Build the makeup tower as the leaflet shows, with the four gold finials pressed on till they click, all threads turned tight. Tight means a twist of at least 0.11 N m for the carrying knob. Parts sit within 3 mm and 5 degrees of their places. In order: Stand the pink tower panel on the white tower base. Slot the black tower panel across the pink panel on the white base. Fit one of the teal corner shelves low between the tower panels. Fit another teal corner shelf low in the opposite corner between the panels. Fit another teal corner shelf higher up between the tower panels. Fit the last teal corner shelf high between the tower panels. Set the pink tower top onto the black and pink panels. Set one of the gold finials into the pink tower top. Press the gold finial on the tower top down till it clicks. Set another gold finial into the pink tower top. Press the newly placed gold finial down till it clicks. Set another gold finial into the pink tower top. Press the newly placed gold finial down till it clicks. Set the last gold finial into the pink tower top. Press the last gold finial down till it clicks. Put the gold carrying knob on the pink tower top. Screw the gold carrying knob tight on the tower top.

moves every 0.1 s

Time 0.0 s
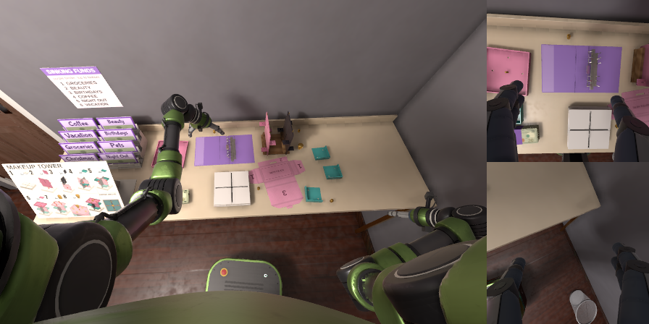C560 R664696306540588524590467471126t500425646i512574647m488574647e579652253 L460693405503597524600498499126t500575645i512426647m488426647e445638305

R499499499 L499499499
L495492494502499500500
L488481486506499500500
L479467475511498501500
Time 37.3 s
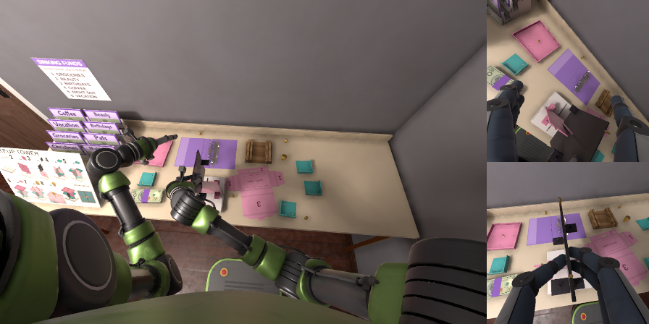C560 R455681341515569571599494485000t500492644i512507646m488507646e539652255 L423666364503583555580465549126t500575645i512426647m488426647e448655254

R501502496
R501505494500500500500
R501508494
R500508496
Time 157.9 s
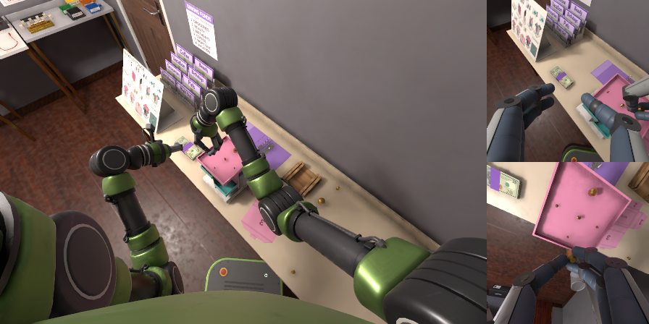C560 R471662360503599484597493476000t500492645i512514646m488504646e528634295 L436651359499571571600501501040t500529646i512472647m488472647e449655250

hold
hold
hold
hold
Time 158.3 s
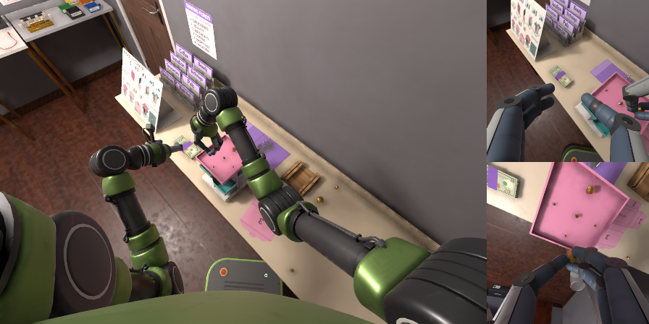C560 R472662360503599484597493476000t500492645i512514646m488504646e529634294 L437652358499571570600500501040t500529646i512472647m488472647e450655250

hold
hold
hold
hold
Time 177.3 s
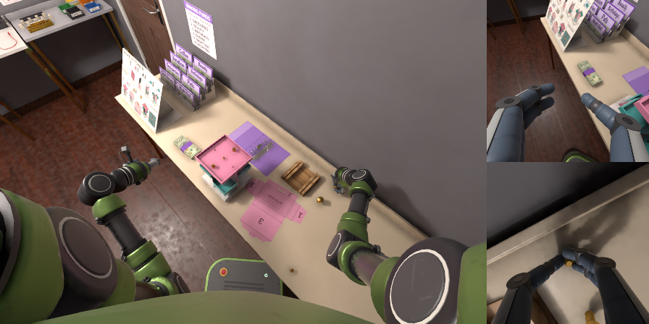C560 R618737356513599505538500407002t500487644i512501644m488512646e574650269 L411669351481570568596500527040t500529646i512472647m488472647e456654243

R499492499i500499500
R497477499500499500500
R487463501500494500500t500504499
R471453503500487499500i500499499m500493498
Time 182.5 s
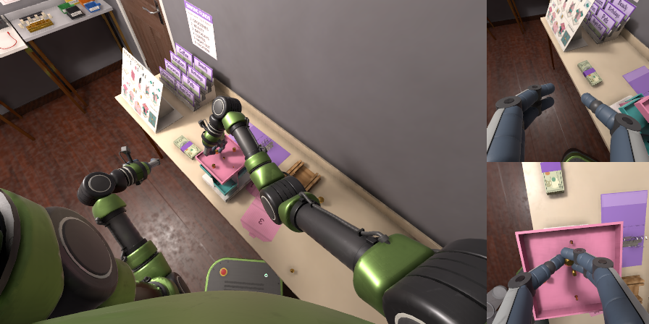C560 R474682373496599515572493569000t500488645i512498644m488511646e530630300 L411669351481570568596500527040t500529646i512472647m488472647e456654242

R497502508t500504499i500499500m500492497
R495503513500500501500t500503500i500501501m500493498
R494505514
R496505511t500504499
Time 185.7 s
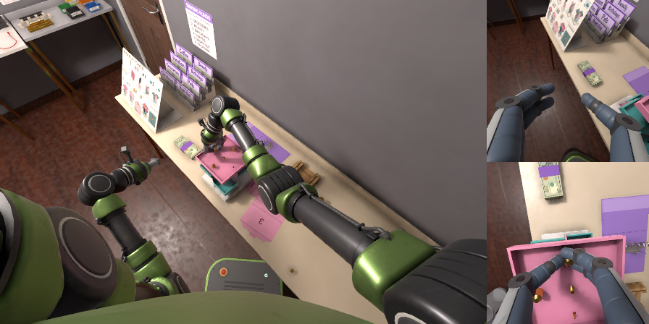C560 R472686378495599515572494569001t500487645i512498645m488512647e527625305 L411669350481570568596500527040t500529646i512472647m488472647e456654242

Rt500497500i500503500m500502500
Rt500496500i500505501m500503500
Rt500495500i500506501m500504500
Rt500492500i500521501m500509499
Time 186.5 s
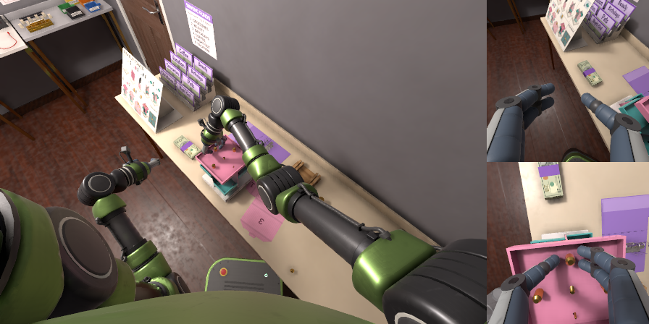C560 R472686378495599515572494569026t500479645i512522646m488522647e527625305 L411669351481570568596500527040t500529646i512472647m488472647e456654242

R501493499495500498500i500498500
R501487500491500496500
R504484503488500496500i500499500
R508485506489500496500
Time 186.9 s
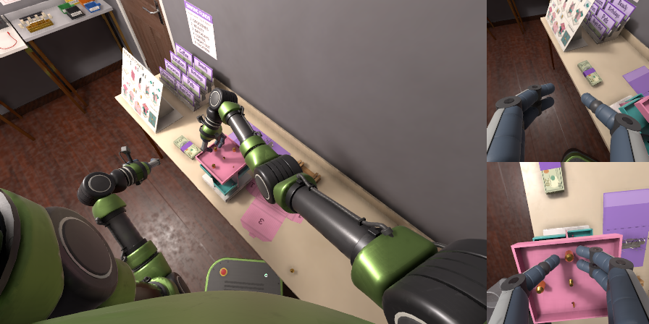C560 R473682378498600505572498570024t500479645i512521646m488520646e525619309 L411669351481570568596500527040t500529646i512472647m488472647e456654243

R512490509492500497500
R514495509
R511498506
Rt500499500
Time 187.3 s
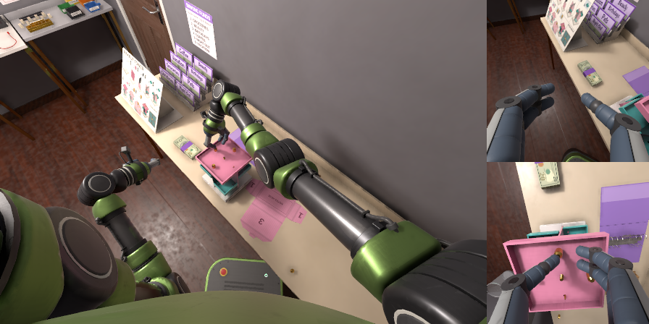C560 R476681381501600500572500570024t500479645i512520647m488520646e525611316 L411669350481570568596500527040t500529646i512472647m488472647e456654242

R504499500
hold
hold
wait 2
R501500498500500501500
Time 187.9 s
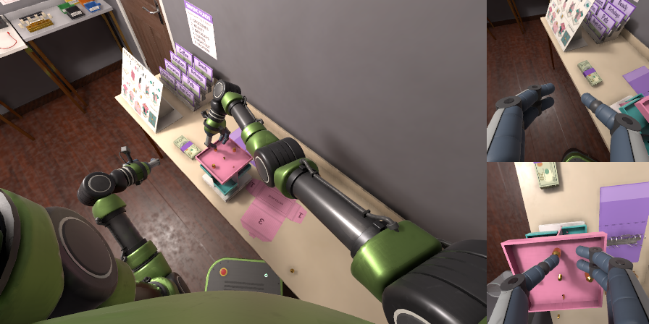C560 R477681381501600500572500570025t500478645i512520647m488520646e525610316 L411669350481570568596500527040t500529646i512472647m488472647e456654242

R502503499
R502506499500499501500
R503507500
R503509499t500500501
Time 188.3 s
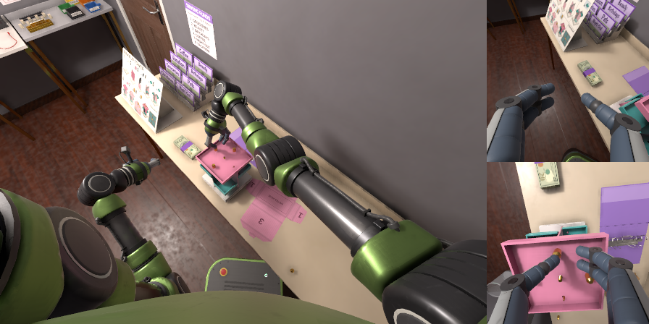C560 R477682382499600500571501570024t500479644i512520647m488520646e525609317 L411669351481570568596500527040t500529646i512472647m488472647e456654243

R503512499
R503514499
R504516500t500499502
hold
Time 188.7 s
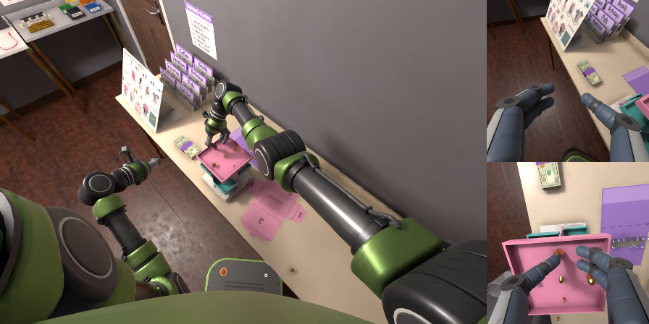C560 R476682383498600499571502570023t500480644i512520647m488520646e525605321 L411669351481570568596500527040t500529646i512472647m488472647e456654244

Rt500498503
hold
Rt500497503
Rt500496503
hold
R504516498t500496503
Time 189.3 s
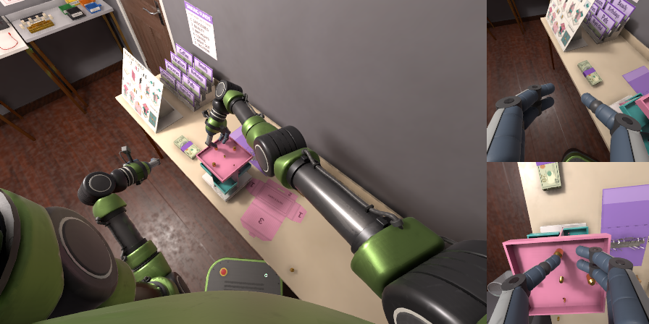C560 R476682384497600499571503570023t500480645i512520646m488520646e524604322 L411669351481570568596500527040t500529646i512472647m488472647e456654244

R504518498
R505520498t500495503
R505521498t500495504
R505522497t500494504
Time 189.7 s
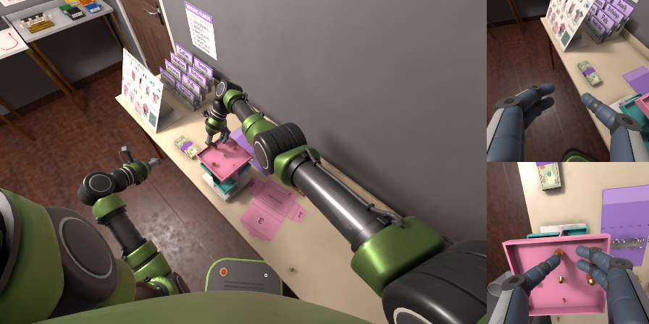C560 R476682384497600499571503570023t500481645i512520646m488520646e524601323 L411669352481570569596500527040t500529646i512472647m488472647e456654244

hold
hold
R505523498t500493504
hold
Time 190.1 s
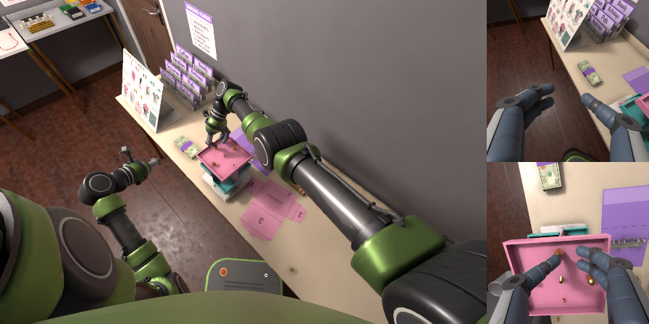C560 R476682385497600499571503570022t500481645i512520647m488520646e524599324 L411669352481570569596500527040t500529646i512472647m488472647e456654245

R505523497t500492504
hold
Rt500491504
hold
Rt500491505
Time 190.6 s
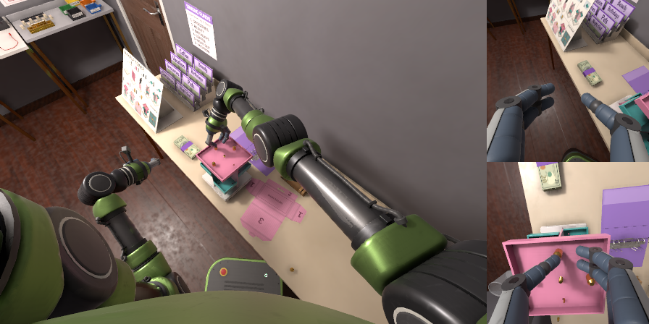C560 R476682385496600499571504570023t500480645i512520647m488520646e523597325 L411668352481570569596500527040t500529646i512472647m488472647e456654245

hold
R504516497501501497500 L503504503499500499500
R504503498501501498500 L510510504498502499500
R503490499501500499500 L516515504497503499500
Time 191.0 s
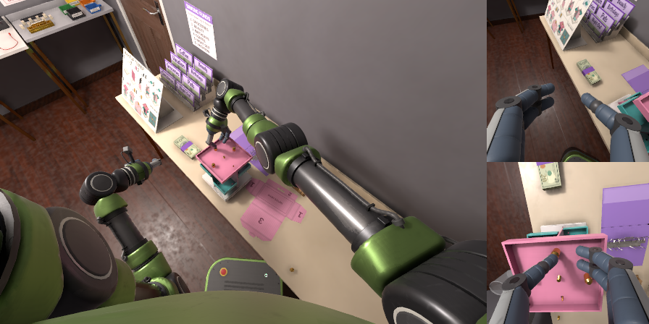C560 R477681384496600498571504570028t500475648i512520647m488520646e525602322 L413670351482571568597500526040t500529646i512472647m488472647e456654244

R505478500501500501500t500494502i500501500m500501500 L521517504497505500500
R516472500504503502500t500497500 L526519508496506499500
R532471497506507503500t500504497 L532520512495509499500
R548477494508510504500t500505496i500502500m500502500 L538520518493511499500
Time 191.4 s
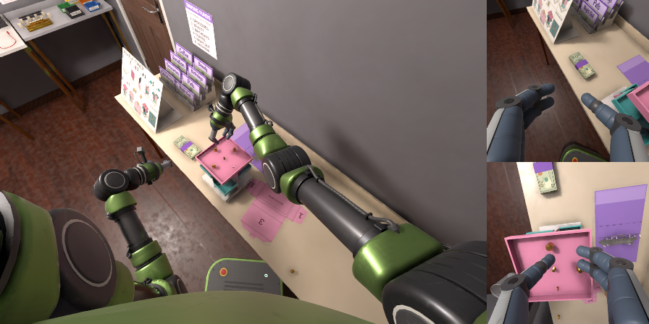C560 R483673383494600502574503567031t500473648i512521647m488521646e530616314 L422677353488575565598500518040t500529646i512472647m488472647e456654241

R562480494510513505500 L543514524491514499500
R572484496511516506500t500501498i500502500m500503500 L548510523489516499500
R578486496512518507500m500502500 L554512504489517500500
R579487495512518507500t500498500i500502500m500502500 L559517481489516500500
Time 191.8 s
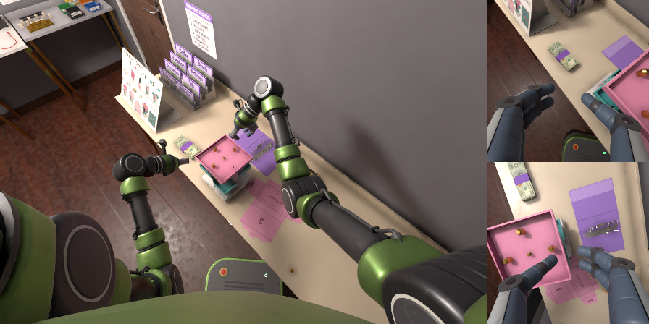C560 R505668382488598516585501553031t500476645i512523647m488524646e544632302 L438682359499582557600501501040t500529646i512472647m488472647e450655248

R580486491513518507500i500502500 L561521461490515500500
R579485486513518506500t500498500i500502500m500502500 L561522453491514500500
R578486480514518505500i500502500 L561523450492513501500
R575487475514518504500t500498500i500502500m500502500 L561524451492513501500
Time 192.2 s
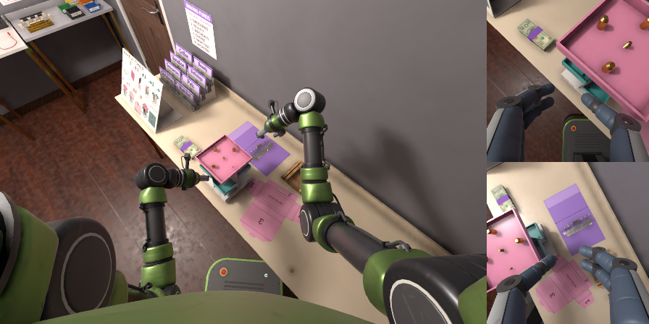C560 R531663379486593534594501535035t500474645i512525647m488525646e556643289 L458689344506588548599502485040t500529646i512472647m488472647e451654238

R572488470514518503500 L560524452491513501500
R569488465514518502500 L559524453491513501500
R567488460514518501500m500501500 L559524452491513501500
R565488456514518500500t500499500i500501500m500501500 L559524451492513502500
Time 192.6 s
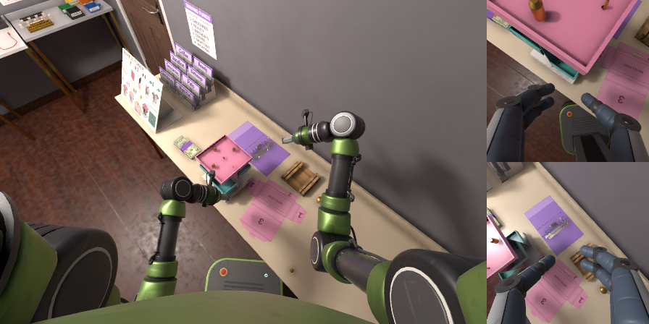C560 R554659368493586551599500515037t500472645i512526647m488527647e562651270 L478697329510592538596501471040t500529646i512472647m488472647e446652228

R564488454514518500500 L560524451492513502500
R563488455514518500500t500499500i500501500m500501500 L560524451492513503500
R560489457514517500500 L560524452492513503500
R554490461512516500500 L560524453493513503500
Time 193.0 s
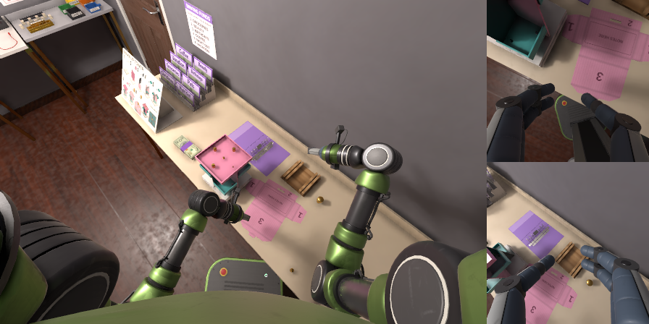C560 R575655354503577564600500495039t500471645i512527647m488527647e561655251 L498705313511596528590502457040t500529646i512472647m488472647e436651228

R545493468510513500500 L561524453493513503500
R533494476508510500500 L561524453493513504500
R520497486 L561524452492513504500
L561523452492513504500
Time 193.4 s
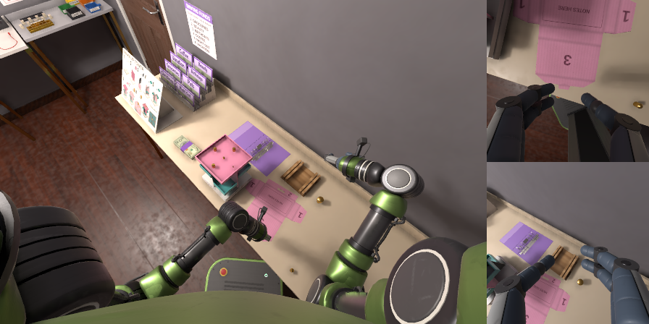C560 R586653347510571570599501485039t500471645i512527647m488528647e557655242 L518714297509598519583503444040t500529646i512472647m488472647e433652238

L562523452492513504500
L562523452492513504500
L562522451492513504500
L560516450491513504500
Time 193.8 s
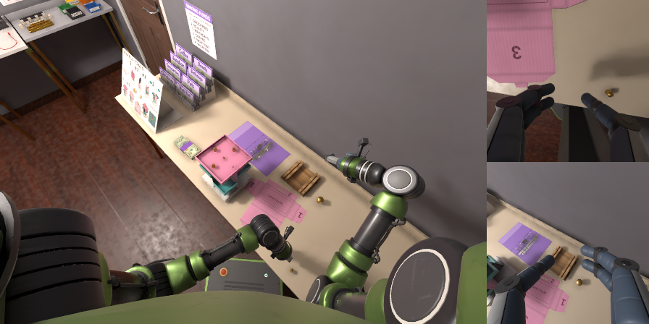C560 R587653346511571570599501484039t500471645i512527647m488528647e556655241 L537722280505599509573502432040t500529646i512472647m488472647e442655249

L555503450491514504500
L546495453492513504500
L531502465494510503500
L516513478496506502500
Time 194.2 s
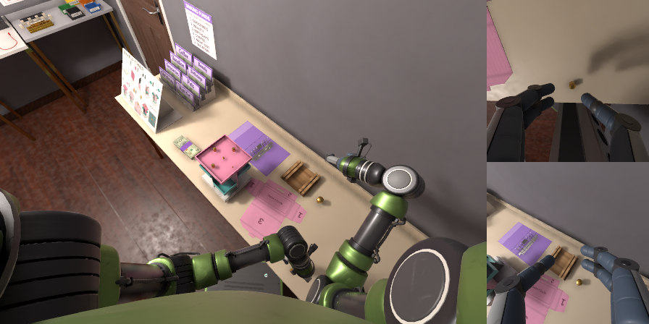C560 R586653347511571570599501484039t500471645i512527647m488528647e556655241 L551723266501600501563500423040t500529646i512472647m488472647e456654255

L505515490498503501500
hold
hold
hold
hold
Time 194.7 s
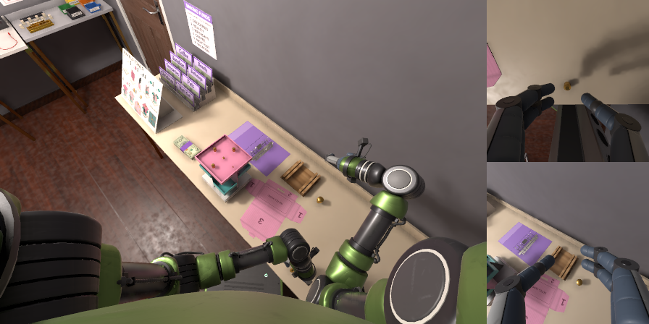C560 R586653347511571570599501484039t500471645i512527647m488528647e556655241 L552726265500600500562499422040t500529646i512472647m488472647e459654256

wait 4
R497499499 L498500499
hold
hold
hold
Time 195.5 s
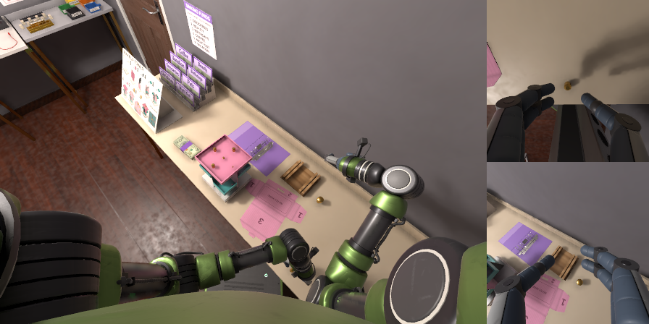C560 R586653347511571570599501484039t500471645i512527647m488528647e556655241 L552726265500600500562499422040t500529646i512472647m488472647e459654256

L499508499t500498500i500502500m500502500
L498517498t500497499
L498524498t500497500i500503500m500503500
L497525497t500497500
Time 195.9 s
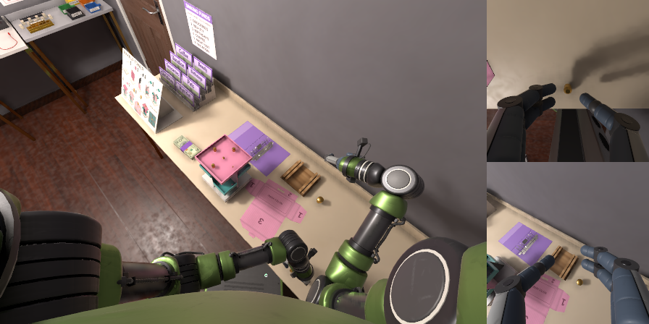C560 R586653347511571570599501484039t500471645i512527647m488528647e556655241 L552731264500600500562499422035t500526645i512474647m488474647e460654256

L498523498500501500500t500494499i500505499m500505499
L498519498t500499500i500501500m500501500
L499512498t500495499i500504499m500505499
L499506499501500500500t500501501i500500501m500500501
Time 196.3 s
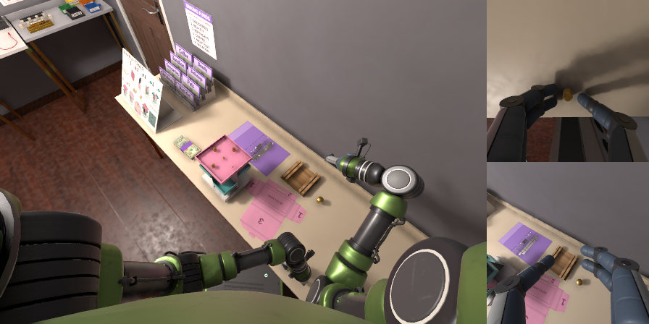C560 R586653347511571570599501484039t500471645i512527647m488528647e556655241 L551737264500600499561500421027t500522645i512477646m488478646e462654256

hold
Lt500498501i500503501m500503501
Lt500495500i500505500m500505500
Li500506500m500506500
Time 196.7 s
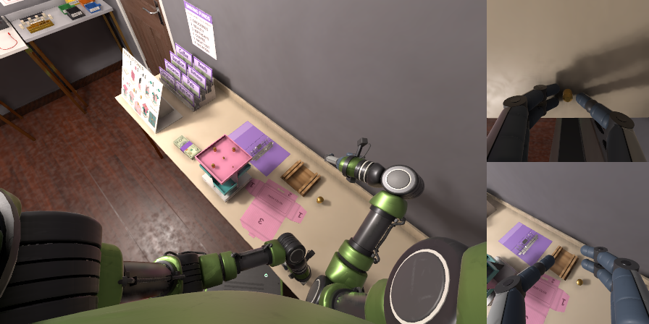C560 R586653347511571570599501484039t500471645i512527647m488528647e556655241 L551737264500600500561500421022t500520646i512481647m488480647e462654256

Lt500495500i500506500m500506500
L499500499t500495500i500505500m500505500
Lt500495500i500506500m500506500
Lt500495500i500506500m500506500
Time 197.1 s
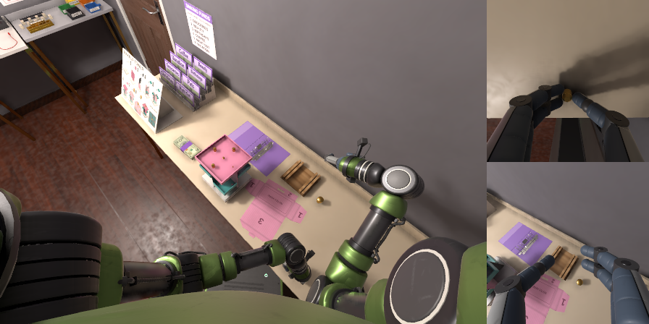C560 R586653347511571570599501484039t500471645i512527647m488528647e556655241 L551737264500600500561500421011t500515645i512487647m488487647e462654256

Lt500495500i500506500m500506500
Lt500499500i500503500m500506500
Li500501500m500506500
Lt500497499i500503499m500502499
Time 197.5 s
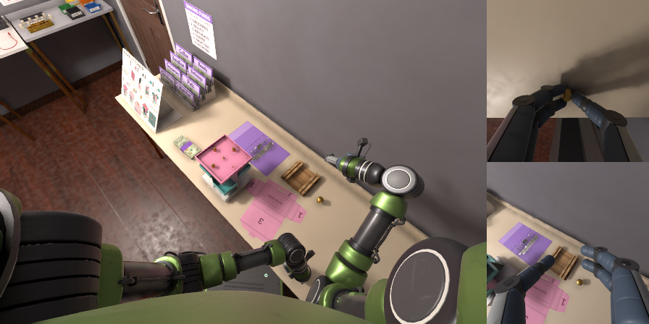C560 R586653347511571570599501484039t500471645i512527647m488528647e556655241 L551737264500600500561500421006t500514646i512488647m488492647e462654256

Lt500492497i500506497m500503498
Lt500488495i500509496m500505497
Lt500488495i500510496m500507497
hold
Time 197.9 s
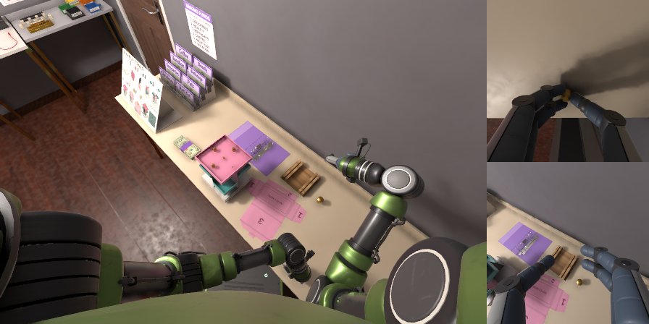C560 R586653347511571570599501484039t500471645i512527647m488528647e556655241 L551737264500600500561500421003t500511645i512489647m488494646e462654256

Li500511496
Lm500505498
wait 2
L498486501
L496471504500498500500
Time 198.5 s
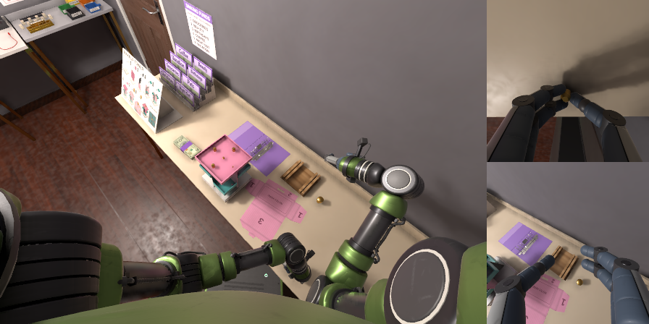C560 R586653347511571570599501484039t500471645i512527647m488528647e556655241 L551736264500600500561500421002t500511645i512488647m488494646e461654256

L487460518500493500500
L477459533500487501500
L468461548501482501500
L463464555501479501500
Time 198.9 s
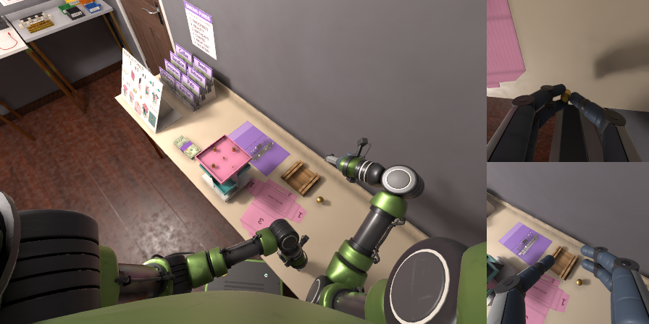C560 R586653347511571570599501484039t500471645i512527647m488528647e556655241 L544722275500600500572500431002t500511645i512488647m488494646e454655255

L461465558501478501500
L461466558501478502500
L461465558501478502500
L461466558501478502500
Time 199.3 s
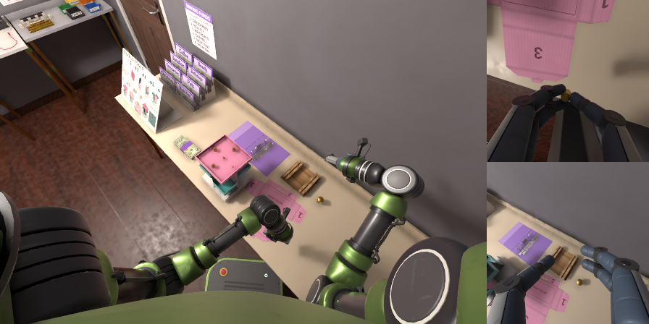C560 R586653347511571570599501484039t500471645i512527647m488528647e556655241 L532711295498600500587501451002t500511645i512488647m488494646e448655252

L461465559501478502500
L462466560501478502500
L462465560501477502500
L462465560501477502500
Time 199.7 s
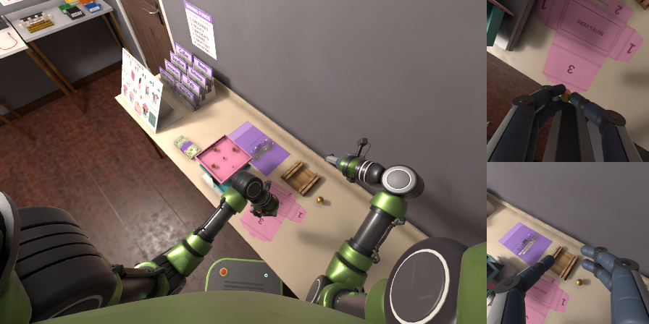C560 R586653347511571570599501484039t500471645i512527647m488528647e556655241 L519700315497600500597503475002t500511645i512488647m488494646e449655253

L461465559501477502500
L461465559501478503500
L461465559501478503500t500491496i500512495m500504498
L462466559501478502500
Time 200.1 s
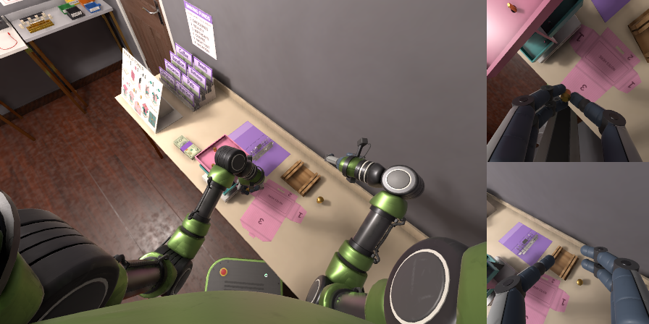C560 R586653346511571570599501484039t500471645i512527647m488528647e556655241 L507688334495600499600505500002t500511645i512488647m488494646e452654260

L463467557501479502500
L465471553501480502500
L473485540500485502500
L482501526500490501500
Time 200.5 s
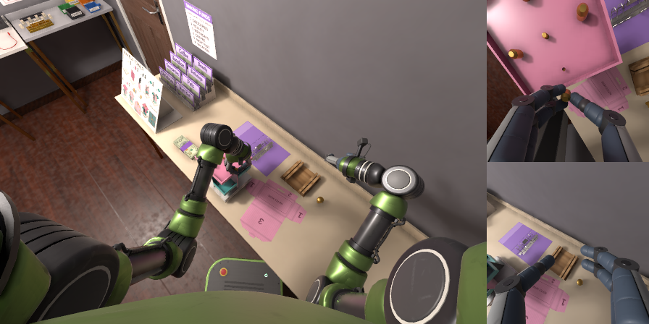C560 R586653346511571570599501484039t500471645i512527647m488528647e556655241 L496680351494600498597507521002t500510645i512488647m488494646e455653271

L490508513
hold
L498502501501499500500
L500500499
